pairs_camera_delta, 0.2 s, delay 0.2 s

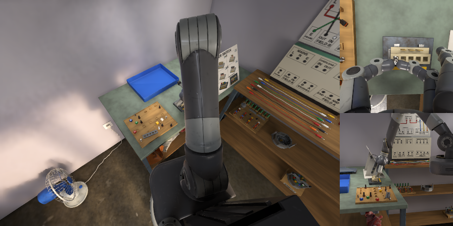R 94 -81 983, -17 30 94, 79 -53 31, 3, tips 0 -16 158, 30 97 175, 0 10 161, -30 98 175. Camera 830, 0 -57 -82

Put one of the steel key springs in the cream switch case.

position x=-1 y=-2 z=+2 rotation rx=-12.1 ry=+7.7 rz=-5.3 grip=-3 thumb thumb_x=+0 thumb_y=+5 thumb_z=-3 index index_x=+0 index_y=-3 index_z=+1 middle middle_x=+0 middle_y=-7 middle_z=-4 ring ring_x=+0 ring_y=+0 ring_z=+0
